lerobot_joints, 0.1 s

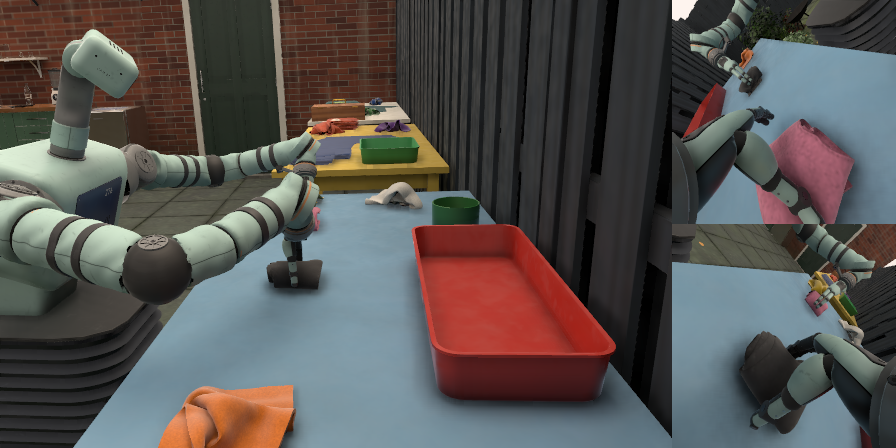R joints 90 45 -58 91 125 -80 -14, 547 -12 28, 0 1 -100, -11 99 1, 81, tips 12 -10 103, 18 89 104, 4 90 105. L joints 44 75 -9 88 148 -113 -32, 514 378 26, 0 1 -100, -4 100 1, 81, tips 13 31 89, 17 -110 90, 3 -111 91. Torso joints 108. Base. Camera 700 -1008 425, -6 96 -29, 100 5 -4
{"right_j1.pos": 89.5, "right_j2.pos": 45.4, "right_j3.pos": -57.6, "right_j4.pos": 90.6, "right_j5.pos": 125.3, "right_j6.pos": -79.8, "right_j7.pos": -14.5, "right_grip.pos": 100, "right_thumb_x.pos": 12.4, "right_thumb_y.pos": -10.3, "right_thumb_z.pos": 103.2, "right_index_x.pos": 18.0, "right_index_y.pos": 89.2, "right_index_z.pos": 104.2, "right_middle_x.pos": 3.5, "right_middle_y.pos": 90.1, "right_middle_z.pos": 105.3, "left_j1.pos": 44.2, "left_j2.pos": 75.2, "left_j3.pos": -9.0, "left_j4.pos": 87.9, "left_j5.pos": 148.3, "left_j6.pos": -113.2, "left_j7.pos": -32.0, "left_grip.pos": 100, "left_thumb_x.pos": 13.1, "left_thumb_y.pos": 31.2, "left_thumb_z.pos": 89.1, "left_index_x.pos": 17.4, "left_index_y.pos": -110.4, "left_index_z.pos": 89.8, "left_middle_x.pos": 3.2, "left_middle_y.pos": -111.1, "left_middle_z.pos": 91.0, "t1.pos": 107.6, "forward.pos": 0.0, "left.pos": 0.0, "turn_left.pos": 0.0}

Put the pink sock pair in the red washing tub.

{"right_j1.pos": 88.9, "right_j2.pos": 45.1, "right_j3.pos": -57.8, "right_j4.pos": 90.5, "right_j5.pos": 124.6, "right_j6.pos": -79.4, "right_j7.pos": -14.8, "right_grip.pos": 100, "right_thumb_x.pos": 12.5, "right_thumb_y.pos": -10.5, "right_thumb_z.pos": 103.7, "right_index_x.pos": 17.9, "right_index_y.pos": 89.1, "right_index_z.pos": 104.6, "right_middle_x.pos": 3.4, "right_middle_y.pos": 89.9, "right_middle_z.pos": 105.4, "left_j1.pos": 43.6, "left_j2.pos": 74.8, "left_j3.pos": -8.8, "left_j4.pos": 88.1, "left_j5.pos": 147.6, "left_j6.pos": -112.7, "left_j7.pos": -32.5, "left_grip.pos": 100, "left_thumb_x.pos": 13.0, "left_thumb_y.pos": 31.4, "left_thumb_z.pos": 88.9, "left_index_x.pos": 17.4, "left_index_y.pos": -109.9, "left_index_z.pos": 90.1, "left_middle_x.pos": 3.3, "left_middle_y.pos": -110.4, "left_middle_z.pos": 91.6, "t1.pos": 107.5, "forward.pos": 0.0, "left.pos": 0.0, "turn_left.pos": 0.0}
